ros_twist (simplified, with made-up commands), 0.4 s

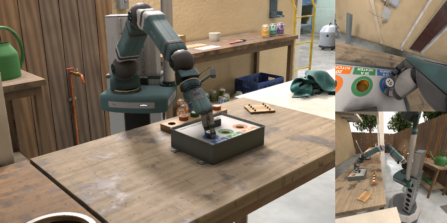R 617 443 75, -7 24 -97, 95 32 1, 14, tips 8 26 123, 16 67 125, 7 44 64. Base. Camera 1771 571 511, -93 -21 -30, -21 98 -3

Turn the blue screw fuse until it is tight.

twist: {linear: {x: 0.001, y: -0.001, z: -0.001}, angular: {x: 0.36, y: 0.08, z: -0.41}}
gripper: {position: 0.000}
thumb: {thumb_x: 0.007, thumb_y: 0.000, thumb_z: -0.001}
index: {index_x: 0.000, index_y: 0.000, index_z: 0.000}
middle: {middle_x: 0.000, middle_y: 0.000, middle_z: 0.000}
cmd_vel: {linear: {x: 0.000, y: 0.000}, angular: {z: 0.000}}
